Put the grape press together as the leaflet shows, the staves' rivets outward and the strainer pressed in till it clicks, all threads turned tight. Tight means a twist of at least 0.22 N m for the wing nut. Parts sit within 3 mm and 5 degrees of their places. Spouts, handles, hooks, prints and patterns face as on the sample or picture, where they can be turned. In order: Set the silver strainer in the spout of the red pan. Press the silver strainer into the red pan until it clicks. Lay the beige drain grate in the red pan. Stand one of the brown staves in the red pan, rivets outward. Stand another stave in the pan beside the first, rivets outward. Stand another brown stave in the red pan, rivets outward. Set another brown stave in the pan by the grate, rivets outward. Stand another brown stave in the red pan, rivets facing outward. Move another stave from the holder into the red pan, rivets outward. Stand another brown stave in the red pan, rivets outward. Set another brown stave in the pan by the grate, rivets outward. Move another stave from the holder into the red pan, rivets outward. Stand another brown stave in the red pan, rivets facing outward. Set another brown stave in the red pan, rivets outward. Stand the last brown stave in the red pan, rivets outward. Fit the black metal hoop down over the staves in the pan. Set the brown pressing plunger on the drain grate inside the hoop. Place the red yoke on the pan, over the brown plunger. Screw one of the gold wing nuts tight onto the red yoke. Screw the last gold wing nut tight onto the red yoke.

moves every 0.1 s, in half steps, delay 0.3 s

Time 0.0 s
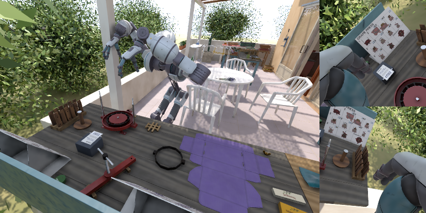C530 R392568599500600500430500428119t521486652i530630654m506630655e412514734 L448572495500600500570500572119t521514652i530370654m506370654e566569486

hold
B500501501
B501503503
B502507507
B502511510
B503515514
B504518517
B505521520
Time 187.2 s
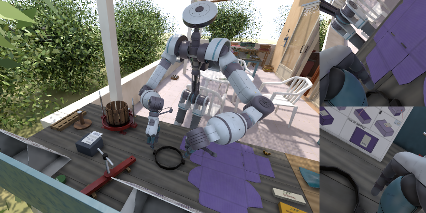C530 R494662420508600497464500407023t522528653i522588655m508554593e472637555 L543661403471595512464501407023t521472653i522412655m509446593e639597426

hold
hold
R499500497
hold
R501500498
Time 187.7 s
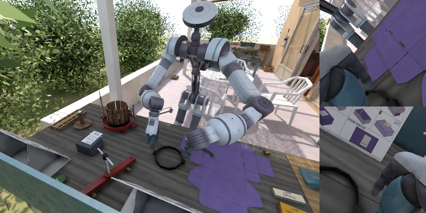C530 R494662420508600497464500407023t522528653i522588655m508554593e472637555 L543662403471595511464500407023t521472653i522412655m509446593e639598427

hold
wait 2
R500484500 L500484500
R500472500 L500472500
R500476500 L500476500
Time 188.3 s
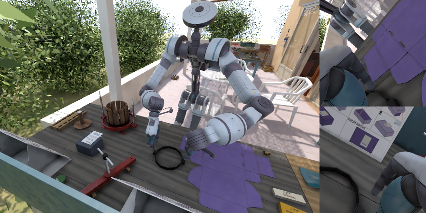C530 R494662420508600497464500407023t522528653i522588655m508554593e472636554 L543662403471595511464500407023t521472653i522412655m509446593e639598427

R500496500 L500496500
R500518500 L500516500
R498526499 L498526499
R500522500 L500522500
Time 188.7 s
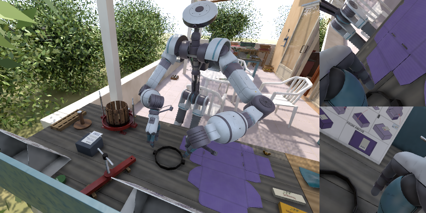C530 R494658420508600497464500407023t522528653i522588655m508554593e472635553 L543658403471595511465500406023t521472653i522412655m509446593e640596426

hold
hold
hold
hold
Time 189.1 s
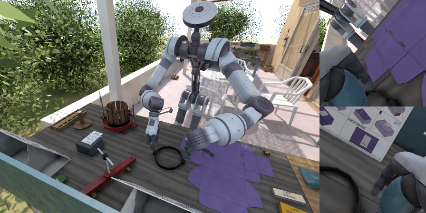C530 R494663420508600497464501407023t522528653i522588655m508554593e472637554 L543662403471595511464501407023t521472653i522412655m509446593e639598427

hold
R497520501 L493512495499502502500
R497538501499502502500 L489526495499504502500
R499552502 L492542497
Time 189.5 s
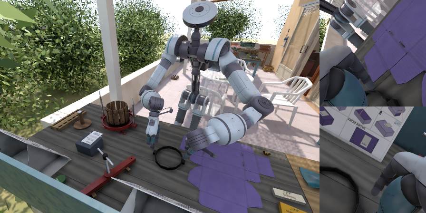C530 R494663420508600497464500407023t522528653i522588655m508554593e472637554 L543662403471595511464500407023t521472653i522412655m509446593e639598427

R498546499e504510512 L497548498
R500546500498500499500 L500554500
R500546500t500501500i500499500 L500552500t500498500i500503500e492512504
R502540501t499505500i500495500 L500542500t500494500i501506500
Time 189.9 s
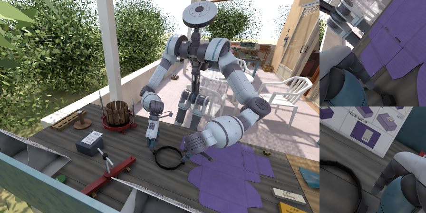C530 R494670420508600497463500407023t522528653i522588655m508554593e474639556 L542668402471595512463500407023t521472653i522412655m509446593e637600427

R500526500t500508500i501492500 L500528500
R500514500t499504500i500495500 L502516501t500495500i501506500
R500504500t500504500i501495500 Lt500496500i500505500
Rt500503500i500496500 L500504500t500496500
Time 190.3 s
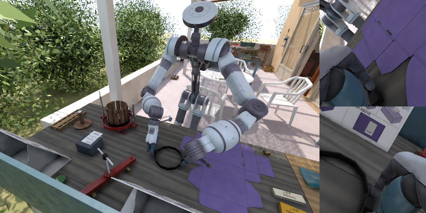C530 R494679420508600497463500407019t522530653i523586655m508554593e475641558 L542678402471595511463500407018t521469653i523415655m509446593e635603428

Rt500504500i500495500 L498504499498500499500t500496500i501506500
Rt500504500i500495500 Lt499495500i501508500
Rt500505500i500500499 Lt499495500
Rt500506498i501494498 L498506499t499500500i501510499
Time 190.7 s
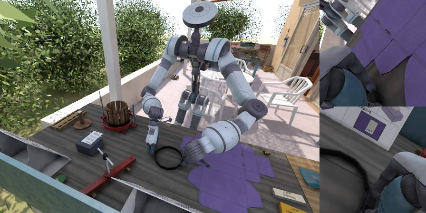C530 R494680420508600496463500407012t521535653i523580655m508554593e476641558 L542679402471595512463500407013t522465653i523418655m509446593e634603428

Rt501520494i503480494m500500497 Lt500493498i502512497
Rt504532488i506468488m500499496 Lt501479493i504525491m500500497
R499502497t504535486i507465485 Lt503465487i507536485m500501496
Rt504536485i507465484m500500496 Lt504462484i508539482
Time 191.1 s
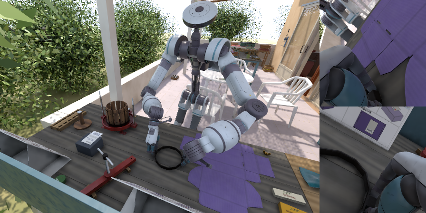C530 R494680420508600496463500407009t521537654i523579654m508554593e476641558 L542679402471595511463500407009t522463654i523420657m509446593e634603428

Rm500500496 Lm500500496
Rm500500496 Lm500500496
Rm500500496 Lt503464485m500500496
Li508539482m500500496
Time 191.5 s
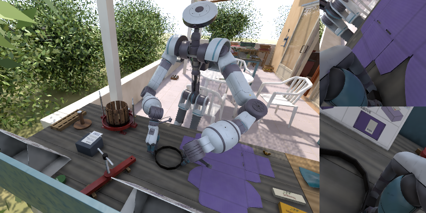C530 R494680420508600496463499407006t522539653i524576654m509554588e476641559 L542679402471595511463500407005t523461653i523423656m509447589e634604428

Rm500500496
R501498498 L499502497m500500496
R501482498m500501497 L499486497
R499458497 L499462497m500500497
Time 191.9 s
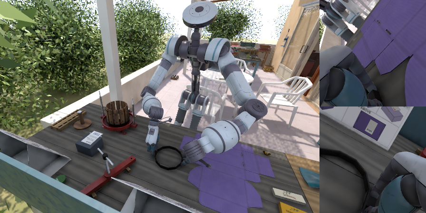C530 R494680420508600496463499407006t522539653i524576655m509554583e476641559 L542679402472595512463500407005t523460653i523423656m509446584e634604428

R498424499 L498426499
R498404503m500501499e476470479 L498402503m500499498
R495396504503496499500 L498394511500496500500
R487398501503490499500 L493398517500492500500
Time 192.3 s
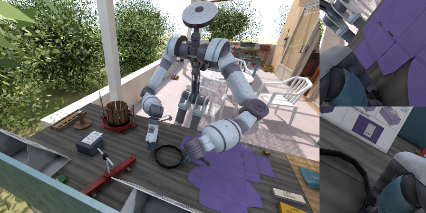C530 R494676420508600496463499407006t522539653i524576655m509555580e475641558 L542676402471595511463500407005t523460653i523423656m509446581e635603428

R480406501501484498500 L489408526502486501500e523470492
R472412502500480500500 L482412534502482501500e525472493
R467420506500478500500 L478420543502478501500e521478495
R460430509503476499500 L470428550502476501500
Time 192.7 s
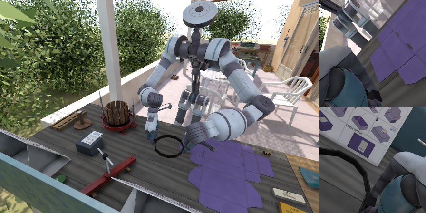C530 R492653420508600497467499406006t522539653i524576655m509556579e470634554 L541652404471595509467499406006t523460653i523423656m509445579e639596426

R455434513501474498500 L464434555502474501500
R451438515500474500500 L459440559502474501500
R448448520501474498500 L453448565502476501500
R445452520501474498500 L449450567500476500500
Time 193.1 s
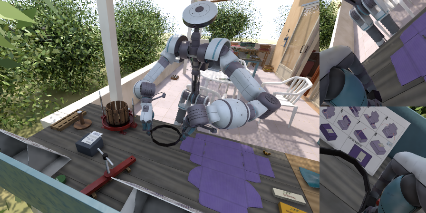C530 R485637421508600498483499401006t522539653i524576655m509556579e461626552 L535636413470595504483499401006t523460653i523423656m509445579e644591425

R441458522500474500500 L445456569500474500500e483500496
R441464525502474501500 L441462571502474501500e481502496
R441464525503474499500 L440466573502474501500e473506496
R441466525501474498500 L440468573501476503500e466510496
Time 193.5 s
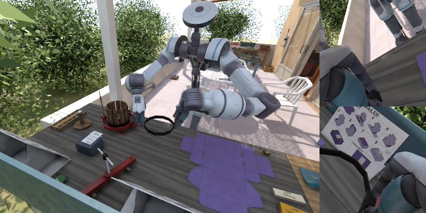C530 R474626425509600499502499400006t522539653i524576655m509556579e452618554 L525625427470595498502499400006t522460653i523423656m509445579e643591424

R443468526500474500500 L437468573501476503500e460510494
R443468526502474501500 L434466574502474501500e453508494
R445466527502476501500 L434464574502474501500
R445466527502476501500 L433464573499476502500
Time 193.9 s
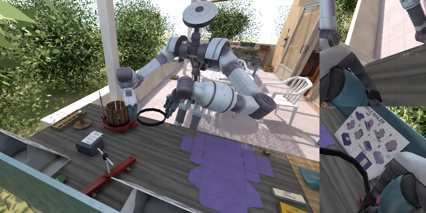C530 R462619431509600501521499402007t522539653i524576654m509556579e445611557 L513618441470595493520499402006t522460653i523423656m509445579e638592423

R446472528503474499500 L433468573499476502500
R447468527501474498500 L431468572502474501500
R447468527502474501500 L431468572502474501500
R448470530502474501500 L430468573499476502500
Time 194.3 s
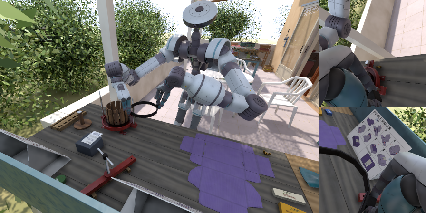C530 R453612436508600503536500407007t522539653i524576654m509556579e440605559 L500612454472595488536499407006t522460653i523423656m509445579e626593422

R448470530502476501500 L427468574499476502500
R450472531502476501500 L427470574500476500500
R450476531502474501500 L426474573500474500500
R448478532502474501500 L423476573499474502500
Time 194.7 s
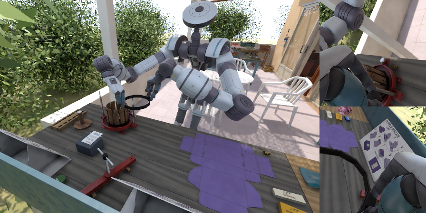C530 R441605442508600504555499417007t522539653i524576654m509556579e436599559 L484604470475595483555500416006t522460653i523423656m509445579e609594422

R450482534502474501500 L423480573499476502500
R450484534502476501500 L422482575499476502500
R452490535502476501500 L420488574499476502500
R451496536501474503500e485470504 L417494574499476502500
